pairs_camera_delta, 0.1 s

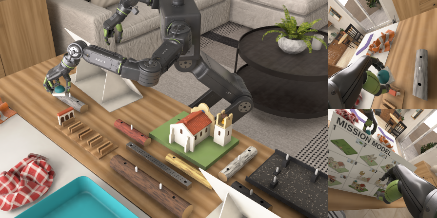R -244 -327 1882, 0 82 57, -89 25 -37, 22, tips 15 21 124, 15 73 125, 6 43 74, -10 40 66, -21 39 60. L -442 -82 1648, 0 82 57, 100 0 1, 49, tips 15 -15 124, 23 -78 125, 6 -78 125, -10 -42 56, -22 -42 51. Base. Camera 1789, 0 -82 -57

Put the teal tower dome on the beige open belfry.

R: position x=+0 y=+0 z=+0 rotation rx=+0.0 ry=+0.0 rz=+0.1 thumb thumb_x=+0 thumb_y=-1 thumb_z=+0 index index_x=+0 index_y=+0 index_z=+0 middle middle_x=+0 middle_y=+0 middle_z=+0 ring ring_x=+0 ring_y=+0 ring_z=+0 little little_x=+0 little_y=+0 little_z=+0 | L: position x=+30 y=-31 z=-22 rotation rx=+0.0 ry=+1.7 rz=+1.1 grip=-15 thumb thumb_x=+1 thumb_y=-18 thumb_z=-2 index index_x=-1 index_y=+9 index_z=-1 middle middle_x=+0 middle_y=+8 middle_z=-2 ring ring_x=+0 ring_y=-1 ring_z=-1 little little_x=+0 little_y=-1 little_z=-1 | base forward=+0 left=+0 turn_left=+0.0
